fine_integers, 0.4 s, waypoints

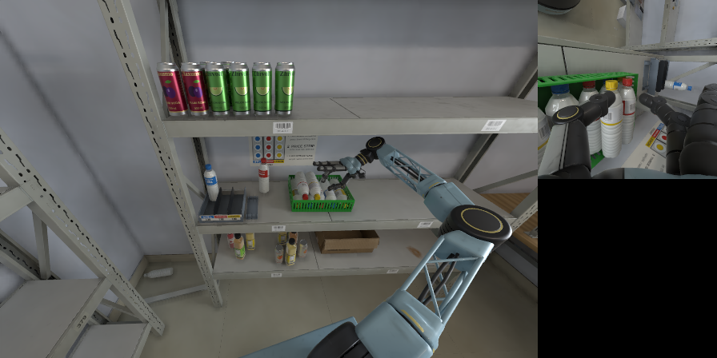R 680 -316 1108, 6 77 -63, 17 61 77, 39, tips 0 -32 176, 30 122 159, 0 30 178, -30 122 159. Base. Head -15 34. Camera 25 179 1651, 80 -22 -56, -27 -96 0
68039,-31611,110755,-2838,-27994,-13390,3928,0,-3236,17584,3034,12236,15913,0,3022,17813,-3034,12195,15946,0,0,0,-2699,5946

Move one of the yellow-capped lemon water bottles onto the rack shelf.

68682,-28950,103421,-2670,-28030,-13386,3970,0,-3225,17594,3034,12496,15663,0,3038,17841,-3034,12517,15633,4,-1,3,-2700,5952
